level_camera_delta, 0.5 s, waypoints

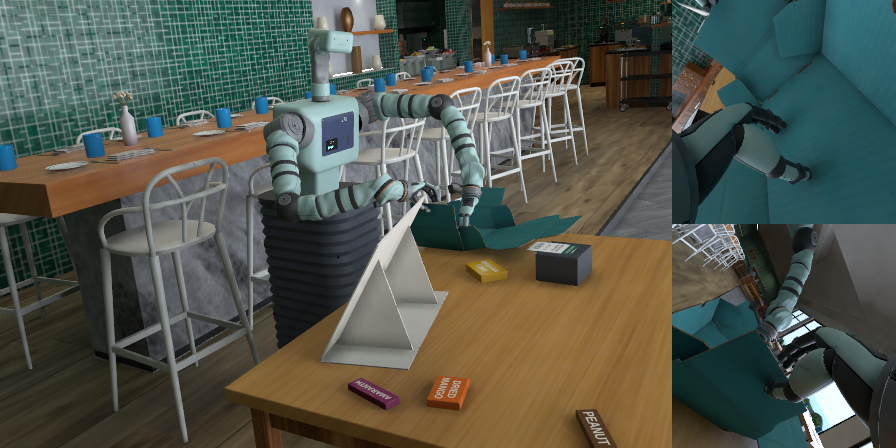R 242 491 1940, 58 78 22, 52 -57 64, 30, tips 13 18 104, 18 60 105, 4 60 105. L 367 627 2059, 1 100 1, 35 -1 94, 64, tips 14 -5 106, 18 -81 105, 3 -83 104. Base. Camera 642, -3 26 96, 100 10 0

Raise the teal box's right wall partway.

R566511563499501500499t500501500i500500500m500500500 L501515504501501500510t499508499i500499500m501498501 B500500500
